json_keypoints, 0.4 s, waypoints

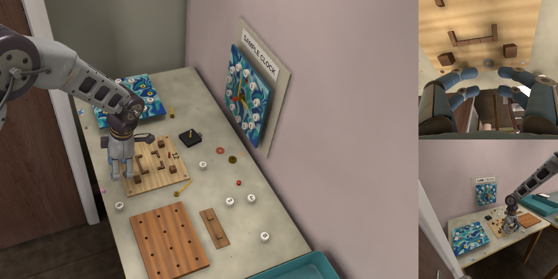R 730 306 832, -14 2 -99, -11 -99 0, 31, tips 18 -24 130, 18 23 130, -18 24 130, -18 -24 131. Base. Camera 630 -412 1723, 32 60 -73, 91 -40 7
{"arm": {"points": [746.5, 303.7, 950.4, 732.4, 331.4, 831.7, 726.6, 280.6, 831.6], "thumb": [18.4, -23.8, 130.4], "index": [18.4, 23.4, 130.5], "middle": [-18.4, 23.9, 130.2], "ring": [-18.4, -23.5, 130.5]}, "base": [0.0, 0.0, 0.000]}

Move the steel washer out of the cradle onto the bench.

{"arm": {"points": [746.5, 302.7, 925.0, 732.4, 330.4, 806.3, 726.5, 279.5, 806.2], "thumb": [18.4, -23.3, 130.5], "index": [18.4, 22.7, 130.1], "middle": [-18.4, 23.3, 130.6], "ring": [-18.4, -23.0, 130.1]}}
